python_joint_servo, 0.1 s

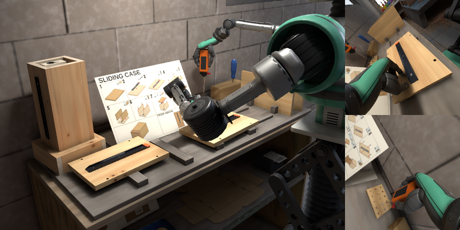R joints 80 38 -70 62 80 -56 -7, 674 -213 1059, 5 2 -100, 88 47 6, 37, tips 15 19 124, 21 71 125, 4 71 125, -13 71 122, -28 67 109. L joints 46 37 -53 86 89 -70 -63, 461 90 893, 0 -5 -100, 6 100 -5, 9, tips 15 -30 125, 15 -64 125, 6 -44 74, -10 -40 66, -21 -39 60. Torso joints 340. Base. Camera -309 1041 1454, 64 -67 -38, -73 -68 -3
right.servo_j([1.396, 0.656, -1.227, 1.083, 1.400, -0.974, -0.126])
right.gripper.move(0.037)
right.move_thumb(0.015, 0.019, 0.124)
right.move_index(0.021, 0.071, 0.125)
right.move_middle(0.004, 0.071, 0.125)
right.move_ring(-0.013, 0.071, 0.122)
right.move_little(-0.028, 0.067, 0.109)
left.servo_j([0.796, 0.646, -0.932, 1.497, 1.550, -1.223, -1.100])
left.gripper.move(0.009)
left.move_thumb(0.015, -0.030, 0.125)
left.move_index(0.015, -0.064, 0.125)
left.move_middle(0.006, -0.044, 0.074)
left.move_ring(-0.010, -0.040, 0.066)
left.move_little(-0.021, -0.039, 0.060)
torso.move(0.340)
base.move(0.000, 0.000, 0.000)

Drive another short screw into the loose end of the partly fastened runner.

right.servo_j([1.360, 0.641, -1.225, 1.061, 1.396, -0.938, -0.154])
right.gripper.move(0.022)
right.move_thumb(0.015, 0.038, 0.120)
right.move_index(0.021, 0.061, 0.124)
right.move_middle(0.004, 0.065, 0.123)
right.move_ring(-0.013, 0.068, 0.121)
right.move_little(-0.028, 0.068, 0.109)
left.servo_j([0.784, 0.639, -0.933, 1.474, 1.556, -1.212, -1.125])
left.gripper.move(0.010)
left.move_thumb(0.011, -0.029, 0.125)
left.move_index(0.014, -0.064, 0.125)
left.move_middle(0.006, -0.043, 0.074)
left.move_little(-0.021, -0.039, 0.059)
